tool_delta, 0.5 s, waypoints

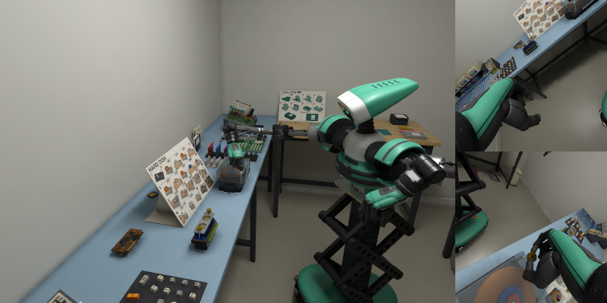R 44 633 1344, 0 100 0, 27 0 -96, 8, tips 17 30 106, 18 62 107, 6 44 66, -10 42 58, -21 41 53. L 436 539 748, 1 100 1, 97 -1 -24, 21, tips 15 -22 125, 15 -72 126, 7 -43 74, -10 -40 66, -21 -39 60. Base. Camera 762, -1 37 93, 100 2 0

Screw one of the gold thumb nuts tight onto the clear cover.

R503500505500499502498t500501499i500497499m500500502r500500501l500499501 L500500500500500500499t500500500i500500500m500500500r500500500l500500500 B500500500
